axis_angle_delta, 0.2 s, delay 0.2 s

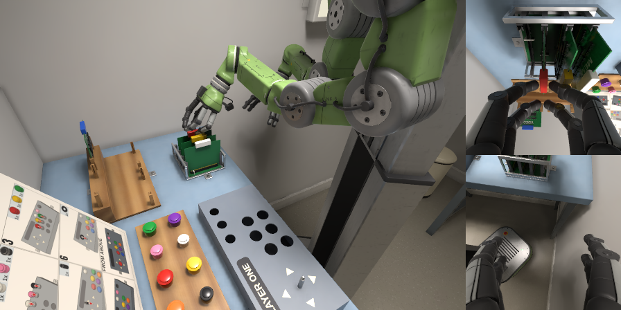R 237 -302 76, 44 37 -82, 69 -72 4, 126, tips 18 -74 147, 18 74 147, -18 74 147, -18 -74 147. L 457 -65 134, 53 33 -78, -54 84 -1, 15, tips 19 16 144, 18 -15 145, -18 -10 146, -18 9 146. Base. Camera 266 609 551, 6 -80 -60, -99 -10 3

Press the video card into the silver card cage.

right position: 0.0 0.0 0.0; rotation: -0.91 -0.41 0.02 0.1
left position: 0.2 0.1 0.1; rotation: 0.07 0.19 -0.98 0.5; gripper: 2.5; thumb: 0.0 0.8 0.3; index: 0.0 -0.3 0.2; middle: 0.0 -0.7 0.0; ring: 0.0 1.0 0.0
base: 0.0 0.0 0.0
